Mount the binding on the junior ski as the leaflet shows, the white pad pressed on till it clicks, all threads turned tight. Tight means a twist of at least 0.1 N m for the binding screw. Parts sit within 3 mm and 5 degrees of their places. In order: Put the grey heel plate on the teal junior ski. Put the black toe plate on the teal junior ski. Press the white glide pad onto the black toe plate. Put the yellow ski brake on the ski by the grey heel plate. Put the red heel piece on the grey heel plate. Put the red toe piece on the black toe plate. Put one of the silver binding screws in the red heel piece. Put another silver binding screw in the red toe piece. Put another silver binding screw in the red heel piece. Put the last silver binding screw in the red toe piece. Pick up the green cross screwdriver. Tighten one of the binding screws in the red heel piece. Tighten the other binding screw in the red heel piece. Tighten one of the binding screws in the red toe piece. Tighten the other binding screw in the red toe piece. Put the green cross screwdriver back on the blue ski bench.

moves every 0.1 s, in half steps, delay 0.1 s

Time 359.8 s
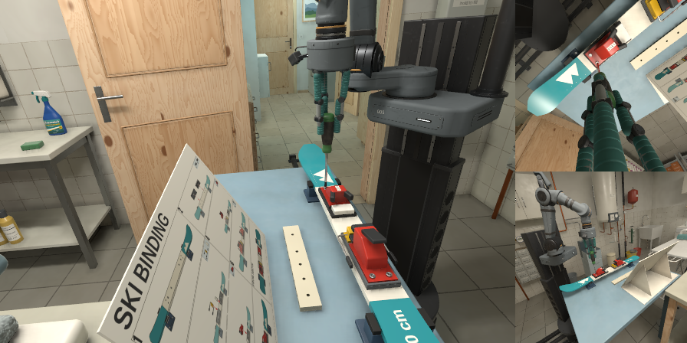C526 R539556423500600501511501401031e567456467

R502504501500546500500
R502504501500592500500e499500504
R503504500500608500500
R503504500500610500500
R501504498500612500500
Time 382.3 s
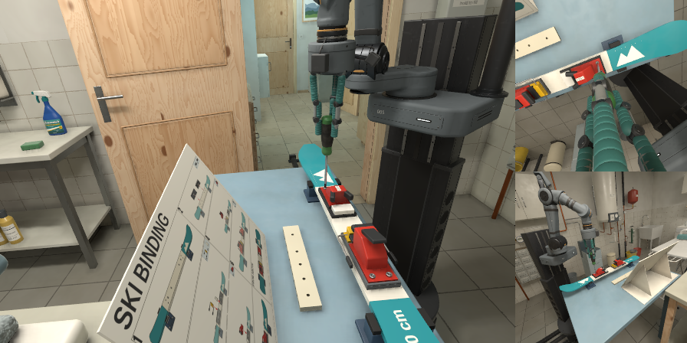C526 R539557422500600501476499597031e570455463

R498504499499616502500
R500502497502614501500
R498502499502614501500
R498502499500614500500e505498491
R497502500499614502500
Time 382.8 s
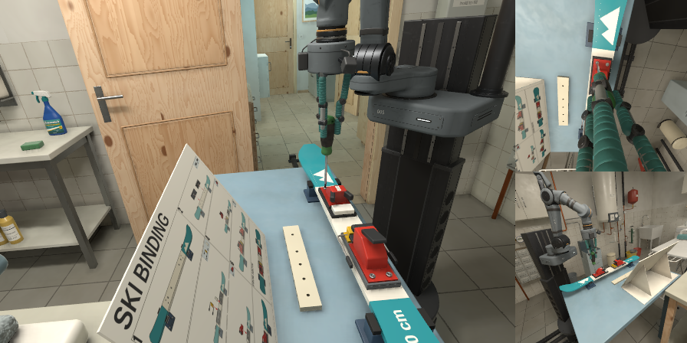C526 R539557422500600501566499575031e573455460

R499502502499614502500
R498502499502614501500
R498502499502614501500
R500502500502608501500
R500502500499568502500
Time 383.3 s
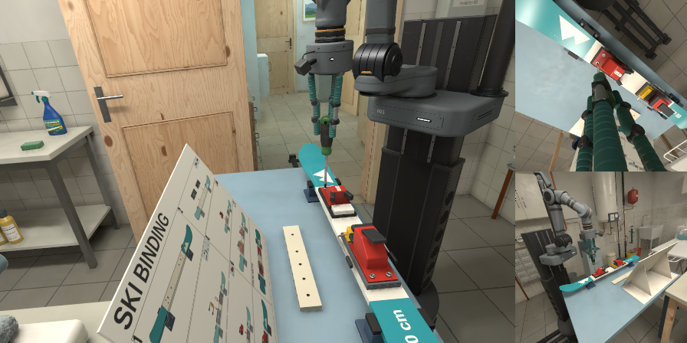C526 R539557422501600501597500478031e576454457

R500502500
hold
R498502499500500500500
hold
hold
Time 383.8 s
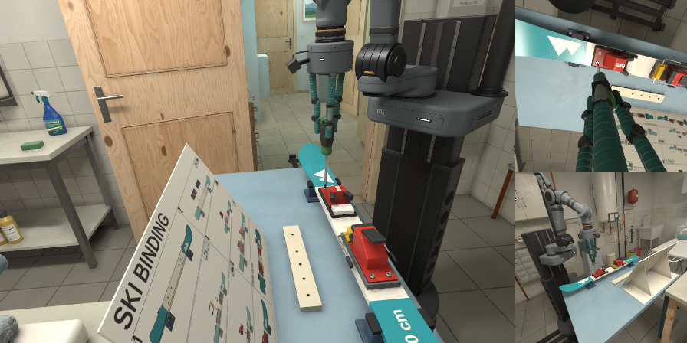C526 R539557423500600501586500450031e577454455

R500498500
R500494500497492500500
R498494499497456500500
R498496499497416500500
R501500498500398500500e482502516
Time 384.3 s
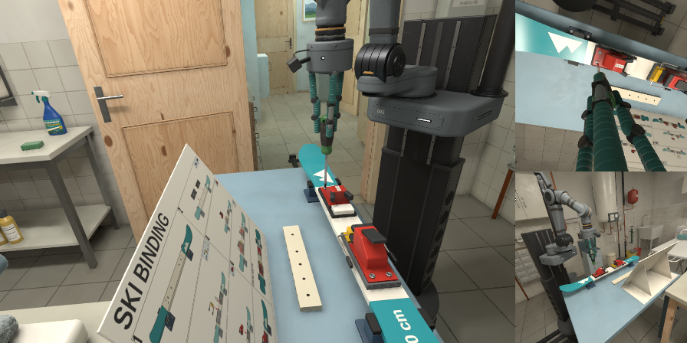C526 R539557422500600500592500462031e577454456

R501500498500396500500
R501500498498396499500
R501498498498396499500
R503500500498396499500
R503500500500396497500
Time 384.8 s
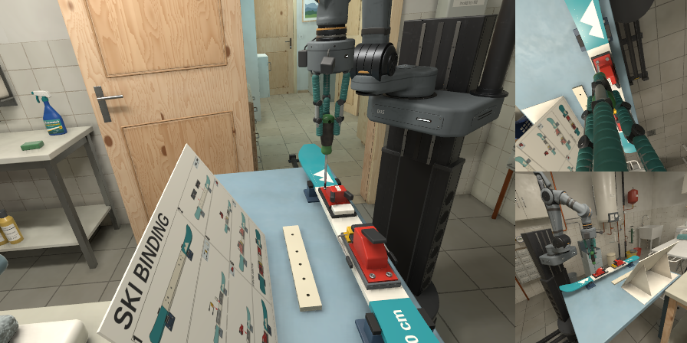C526 R539557422500600500584500555031e573454460

R502500501500396497500
R500500500498396499500
R502500501498396499500
R502498501498396499500
R502498501498396499500
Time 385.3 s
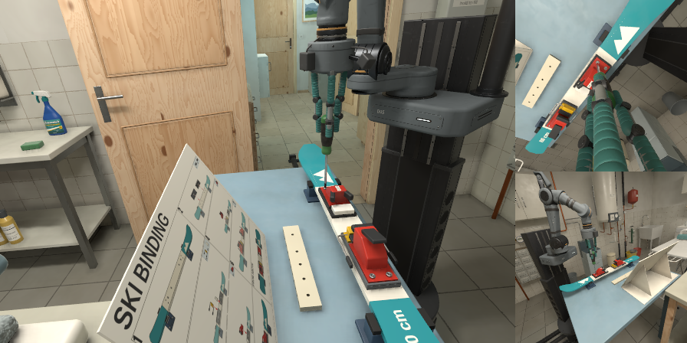C526 R539557422500600500501500600031e571454463

R502500501498396499500
R502500501500396500500
R500502503500402500500
R500508503500438500500
R500512500500486500500
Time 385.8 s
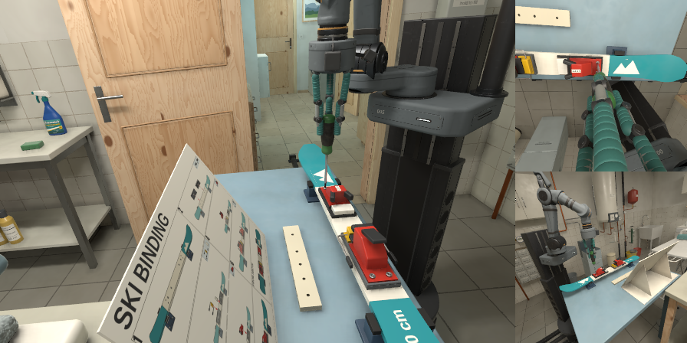C526 R540557422500600500419500558031e569455465

R500510497500542500500
R500510497500586500500
R500510497500606500500
R498510499500610500500
R498510499500610500500e501502493
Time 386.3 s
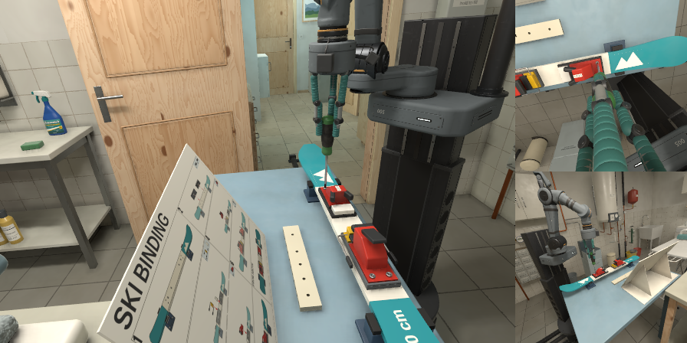C526 R540557422500600501459499591031e570455463

R497510497500610500500
R498510499500610500500
R498510499500610500500
R498510499502610501500
R498510499500602500500
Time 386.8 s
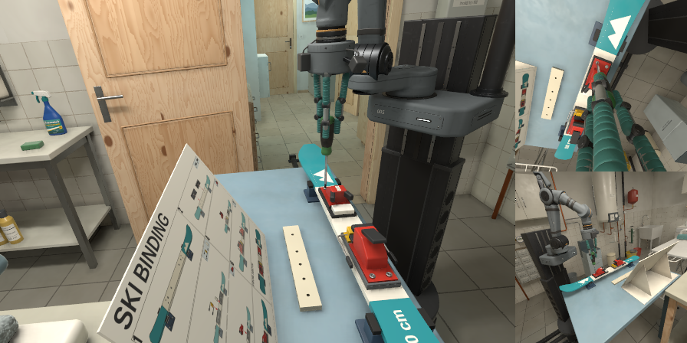C526 R539557422500600500546499589031e571455461

R498510499500566500500
hold
hold
hold
R500510500499534502500
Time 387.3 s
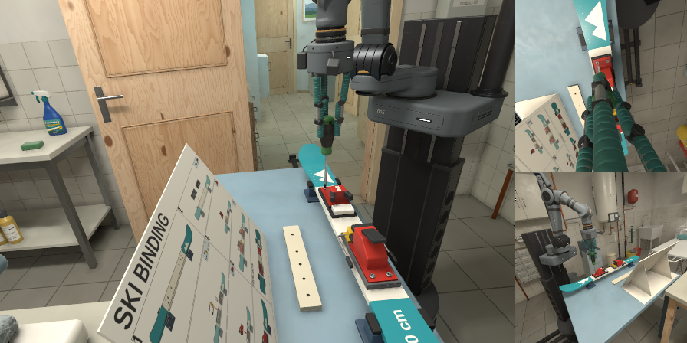C526 R539557422501600501582499557031e572455459

R500510500499568502500
R498510499500580500500
R498510499500576500500
R498510499500550500500
hold
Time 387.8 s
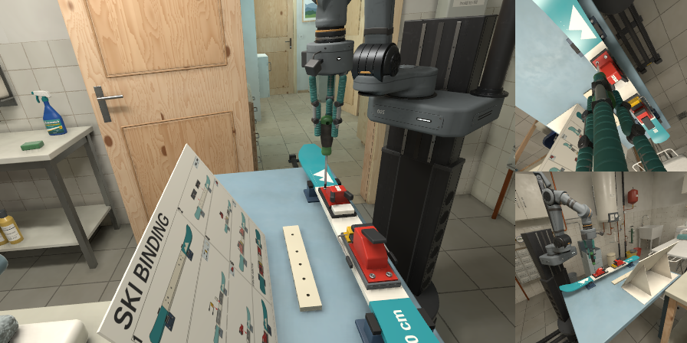C526 R539557422500600501600499510031e574454458

R500510500500508500500
hold
hold
R500498500500496500500
R500484500498486499500
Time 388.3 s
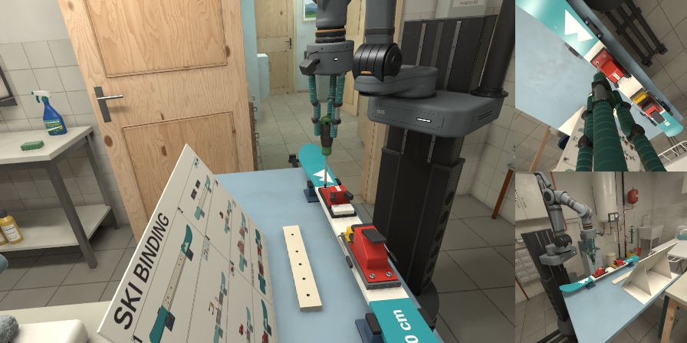C526 R539557422500600501600500502031e575454457

R500468500498470499500
R503462503500454500500e502498525
R504466501500434500500
R504470498498418499500
R506474499498412499500
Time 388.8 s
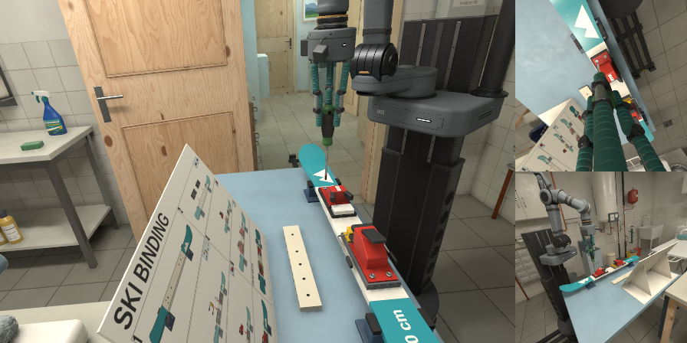C526 R539549422500600500590500544031e576454464

R506478502498410499500
R506484502500410497500
R504490501501410498500
R504494498500410500500
R506498499498410499500
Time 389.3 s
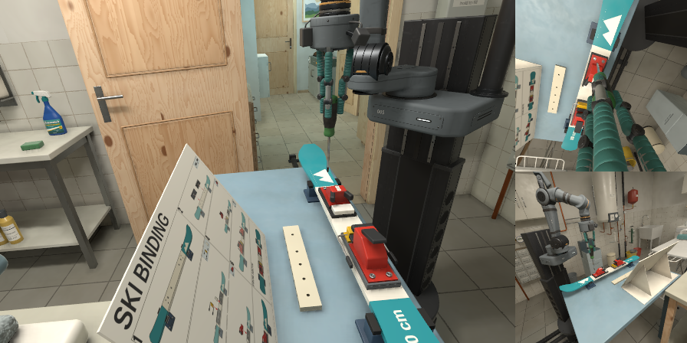C526 R541545422500600501526499597031e575454467

R506500502498410499500
R506500502498410499500
R507500501500410497500
R506500499501410498500
R504500501500410500500
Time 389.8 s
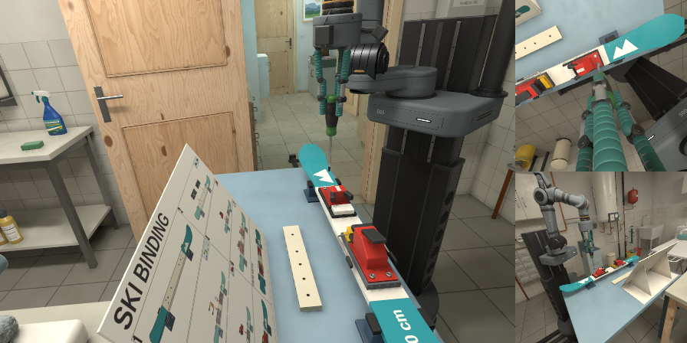C526 R542545423501600500445500583031e573454470

R506500502498410499500
R506500502498410499500
R506500499498410499500
R506502499500410500500
R507504501500410500500
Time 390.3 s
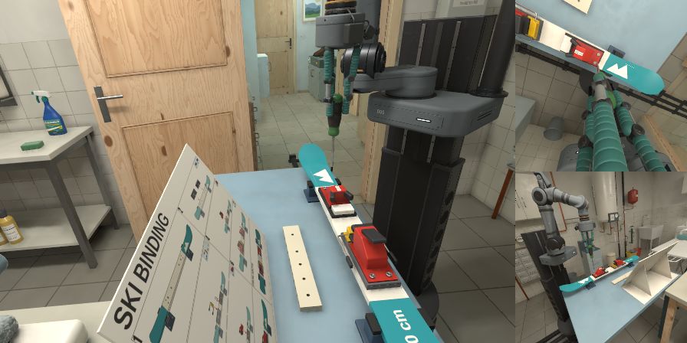C526 R544545423500600500402500522031e572454472

R506508502501410498500
R504510501500410497500
R504514501498410499500
R506516502498410499500
R506518502500410500500
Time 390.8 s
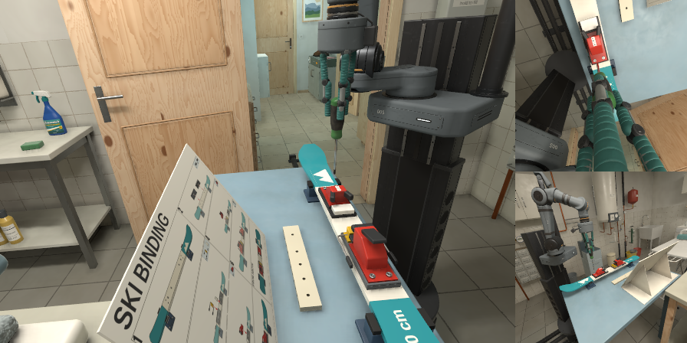C526 R545547423501600500419501441031e571454472

R506520499500414500500
R504518498500430500500
R503512500498450499500
R503506503498474499500
hold
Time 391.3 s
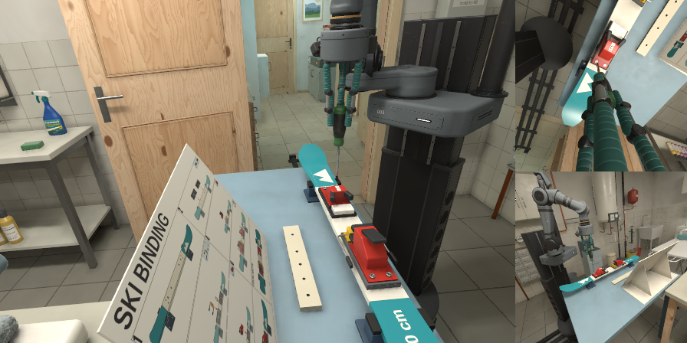C526 R547552423501600501476501403031e570455471

hold
R500500500500500500500
hold
R499508502
R496516502
R497512500
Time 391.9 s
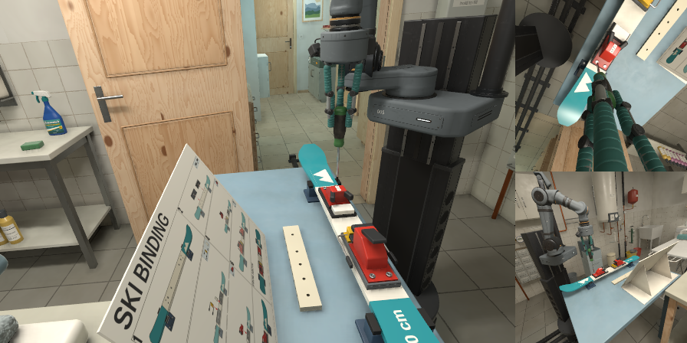C526 R547553424501600500480500402031e570455472

R500504500
hold
hold
R500502500
R500504500
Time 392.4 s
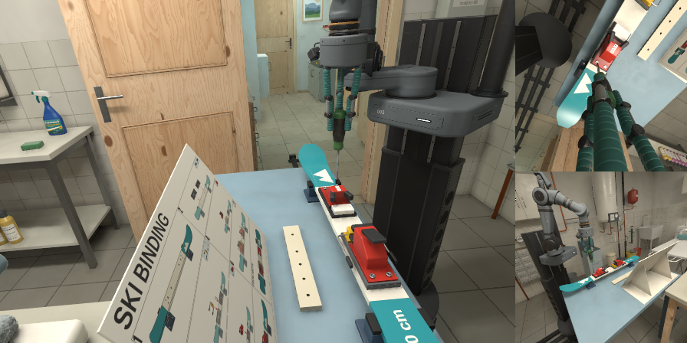C526 R546555424501600500479500402031e570455471

R500508500
R500512500
hold
hold
R500504500502544501500
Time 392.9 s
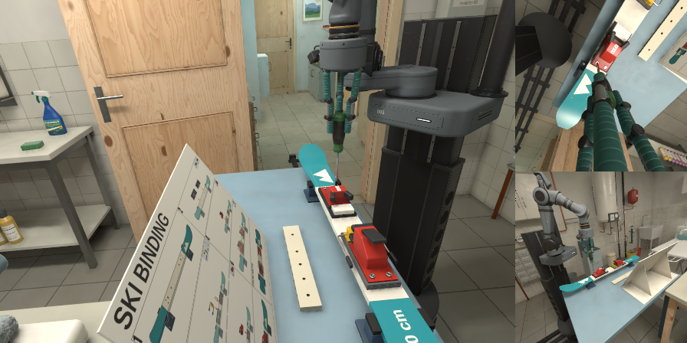C526 R546556424501600500479500402031e569455470

R502506501502590501500
R502506501502608501500
R502506501502610501500
R500506500500610500500
R500506500500610500500
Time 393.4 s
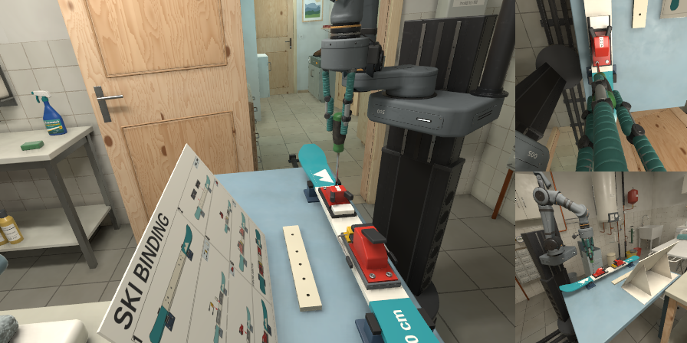C526 R547556424500600500414500449031e571455470

R501506498502610501500e498500496
R503504497502610501500
R501504498500610500500
R501504498500612500500
R500504497500610500500
